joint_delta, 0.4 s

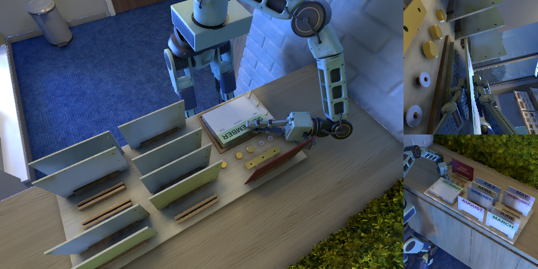R joints -23 85 -19 55 -33 107 52, 482 -90 65, -54 -83 -12, -7 -10 99, 10. Torso joints 390. Base. Camera 723 -443 687, -41 26 -87, 49 87 3

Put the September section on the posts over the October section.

R494498501494502494509499 B500500500
